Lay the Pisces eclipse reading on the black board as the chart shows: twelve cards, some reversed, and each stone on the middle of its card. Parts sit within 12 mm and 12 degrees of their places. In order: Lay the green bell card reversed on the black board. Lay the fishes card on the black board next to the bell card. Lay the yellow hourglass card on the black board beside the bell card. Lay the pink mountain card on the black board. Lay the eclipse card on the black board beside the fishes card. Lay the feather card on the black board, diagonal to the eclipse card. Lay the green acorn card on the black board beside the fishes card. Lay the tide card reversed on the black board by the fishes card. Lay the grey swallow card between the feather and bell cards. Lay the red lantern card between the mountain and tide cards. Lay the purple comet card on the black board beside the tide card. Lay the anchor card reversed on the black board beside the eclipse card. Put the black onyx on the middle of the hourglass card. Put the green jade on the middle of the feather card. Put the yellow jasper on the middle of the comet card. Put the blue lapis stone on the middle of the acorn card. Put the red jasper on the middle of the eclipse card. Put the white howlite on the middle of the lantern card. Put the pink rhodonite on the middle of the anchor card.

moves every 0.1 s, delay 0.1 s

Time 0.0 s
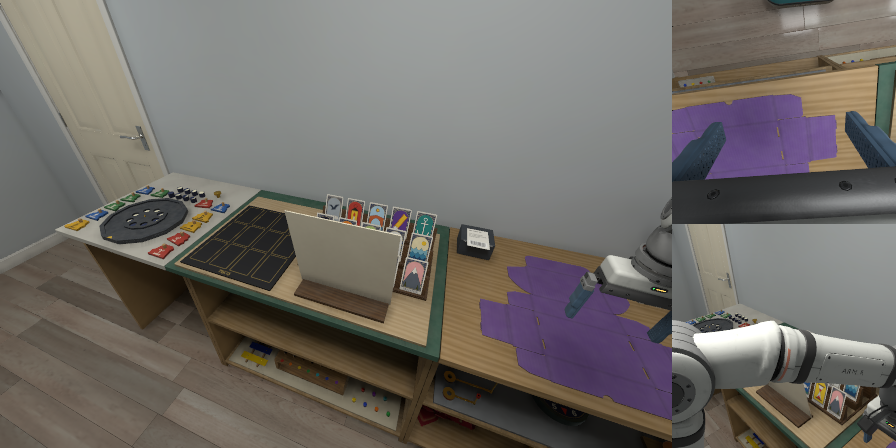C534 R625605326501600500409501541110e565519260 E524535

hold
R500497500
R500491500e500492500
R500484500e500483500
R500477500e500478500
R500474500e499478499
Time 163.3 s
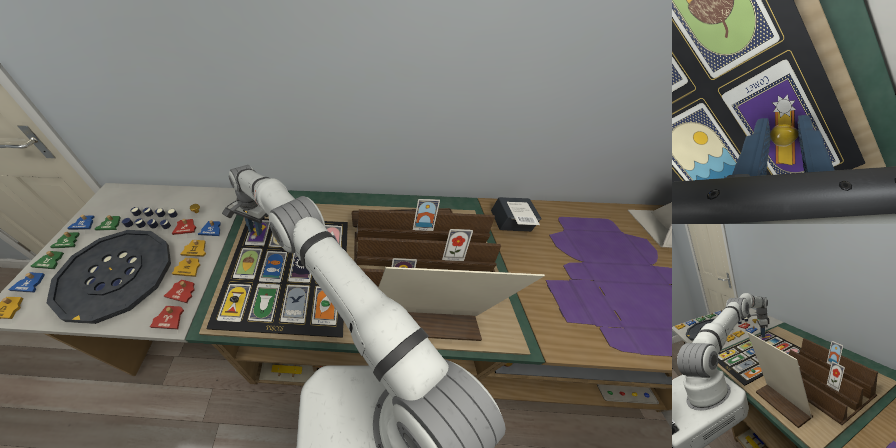C547 R429691416497600492410501544026e482606347 E500548

hold
R500500500
hold
hold
R500500500500500500515
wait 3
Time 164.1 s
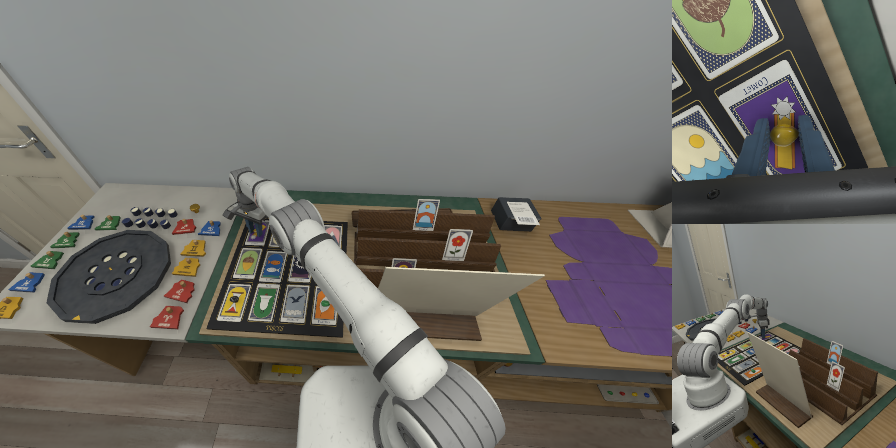C547 R429692416497600492410500544035e482607347 E500548

hold
hold
R500497500
R500494500
R502489500
R506483501500499500500
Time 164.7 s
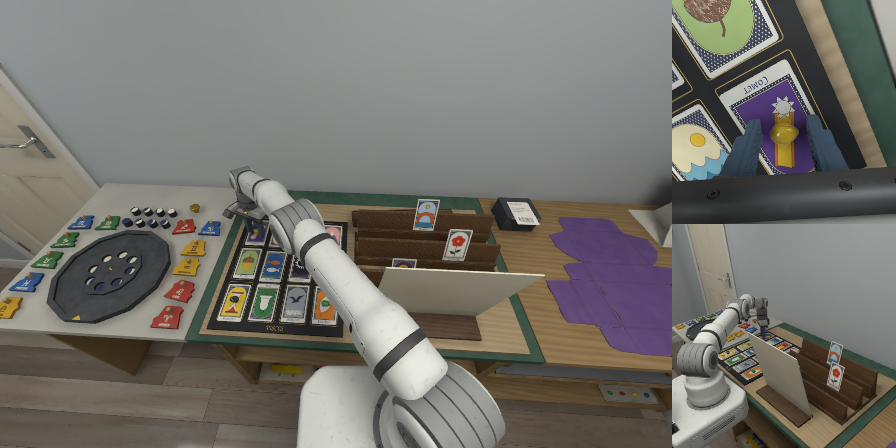C547 R429691416497600492410500544041e482604347 E500548

R516482502499496500500
R529484504499493501500
R543489506499489501500
R554494507499487500500
R561498508499485500500
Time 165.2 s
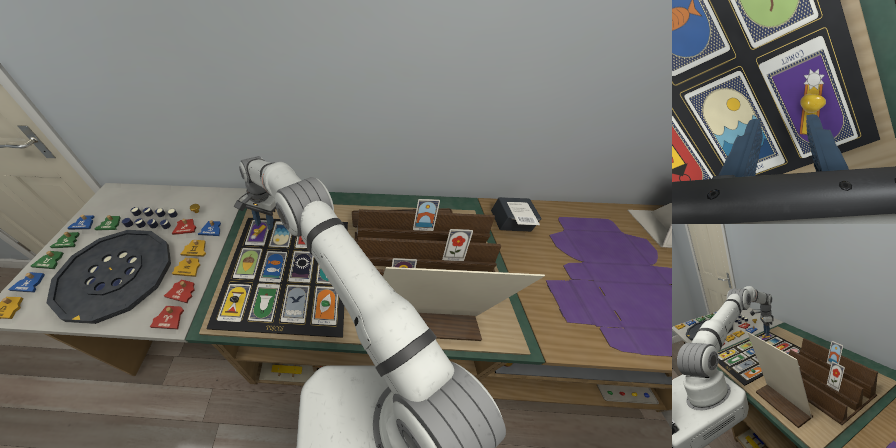C547 R444683418497600491405500532041e491588350 E500548

R563498509499485500500
R563498509499485500500
R562498509499485500500
R562499509498485500500
R563499509498484500500
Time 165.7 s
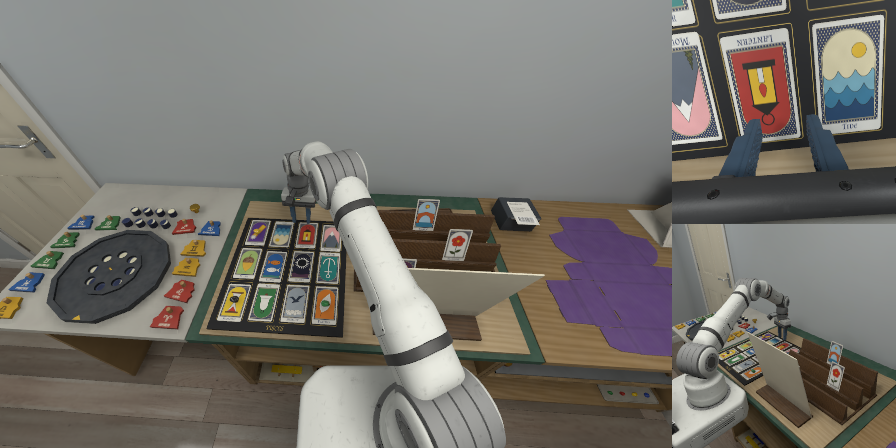C547 R478682423499599489400500504041e508578354 E500548

R563498509499484500500
R563498509499485500500
R562499509499485499500
R562499509499485499500
R562498509499485500500
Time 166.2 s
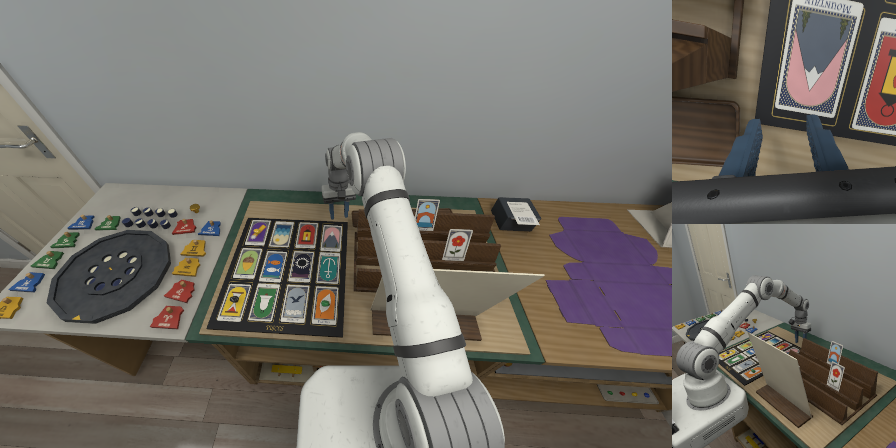C547 R512682428503599487403500475041e525575358 E500548

R563498509499485500500
R563498510499484499500
R563499510499484499500
R563499509499485499500
R563499509500485499500
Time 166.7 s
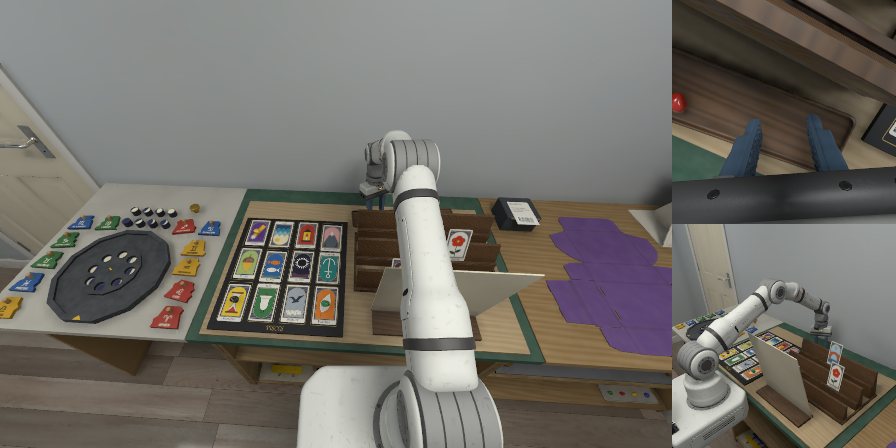C547 R547681433508599486414499448041e542579360 E500548

R560498509500486499500
R555499508499487499500
R544499506499489499500
R530499505500492499500
R516499502500496500500
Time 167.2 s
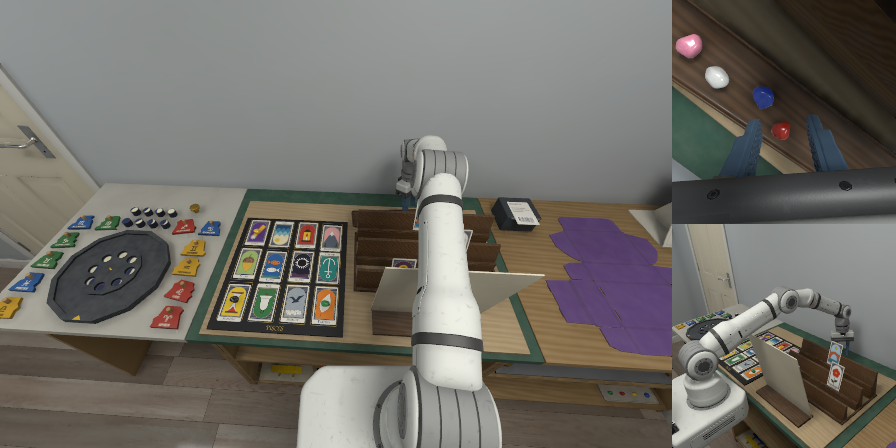C547 R575681437512598487429500429041e555585361 E500548

R506500501
hold
R500500500
hold
R500502499501496500500
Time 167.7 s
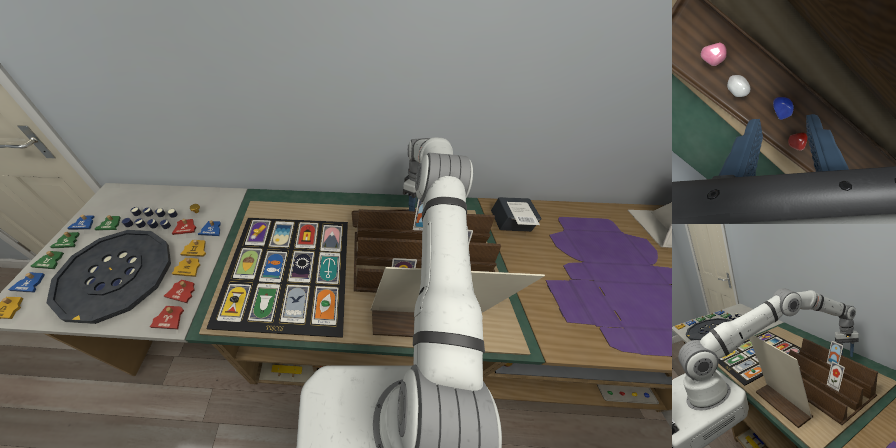C547 R578681437512598487431499428041e556586361 E500548

R500506499501489500500
R500511498500484500500
R501515498501481500500
R501518498501484500500
R502517498
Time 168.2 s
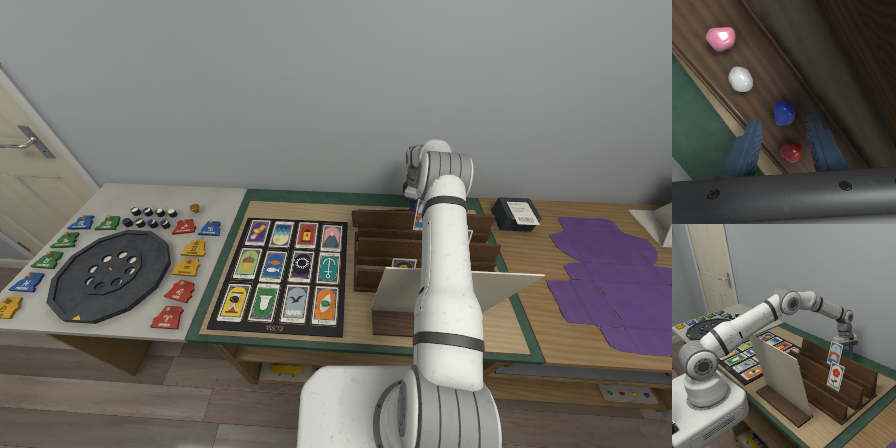C547 R578687437515599492452501412041e555585361 E500548

R502516498
R502512499
R501507499
hold
hold
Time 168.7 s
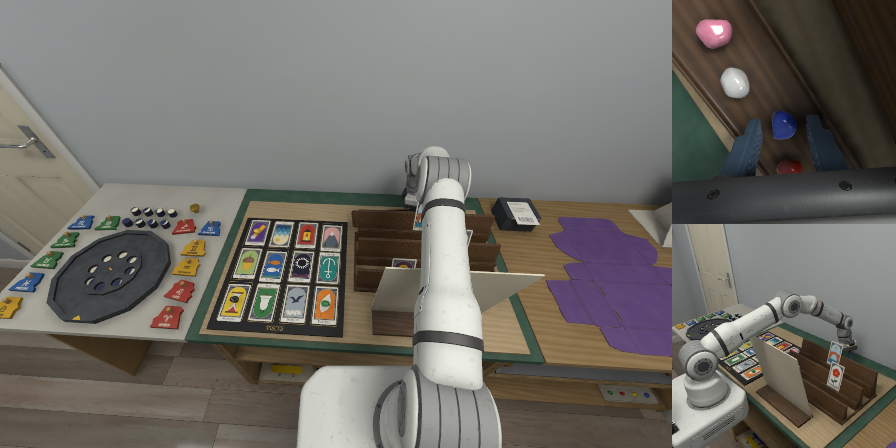C547 R579693436515599493453501412041e556588362 E500548

hold
R500500500500500500473
hold
hold
hold
hold
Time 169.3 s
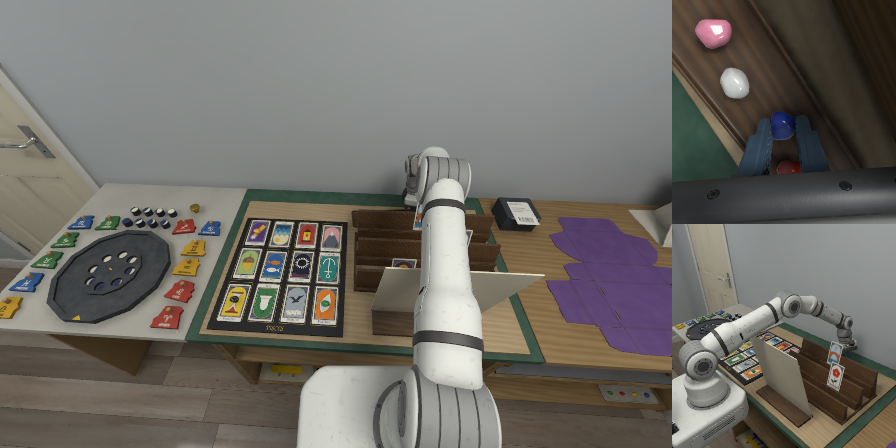C547 R579693436515599493453501411020e556588362 E500548

hold
R500497500
R499493500500500500490
R494486499500499500500
R487478497
R477470493500498500500
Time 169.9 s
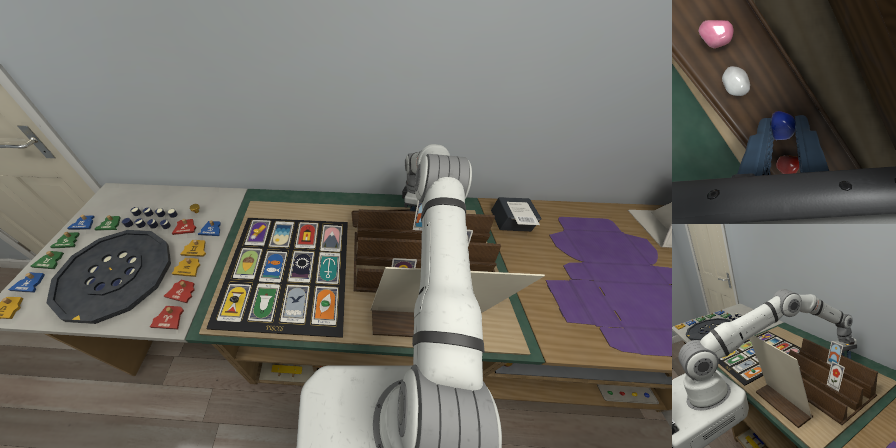C547 R577689436515599493454501411020e554583360 E500548

R466464489500496500500
R457460485500495500500
R452458483499495500500
R451458483499495500500
R451459483499495500500
